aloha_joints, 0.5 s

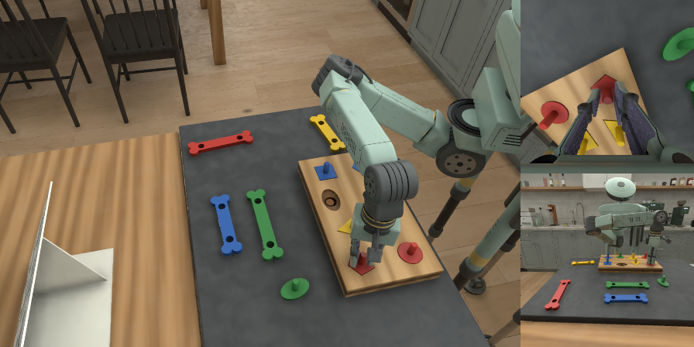R joints 8 113 -71 116 -61 95 24, 441 328 68, 0 0 -100, 100 -1 0, 24. Torso joints 455. Base. Camera 555 788 822, 15 -64 -75, -98 -22 -1
[0.138, 1.967, -1.246, 2.028, -1.069, 1.664, 0.422, 0.20, 0.455, 0.000, 0.000, 0.000]

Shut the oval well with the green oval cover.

[0.109, 2.012, -1.254, 1.873, -1.048, 1.712, 0.421, 0.20, 0.455, 0.000, 0.000, 0.000]
